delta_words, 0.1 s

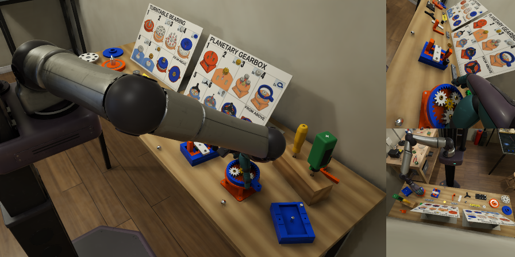R 151 688 628, 1 100 -1, -13 1 99, 96, tips 15 -18 120, 21 109 123, 4 111 123, -12 112 118, -28 109 99. Base. Camera 762, 0 64 77, 100 0 0

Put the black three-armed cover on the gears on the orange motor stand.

R up 6t500500500i500503498m500500500r500500500l500500500 B500500500
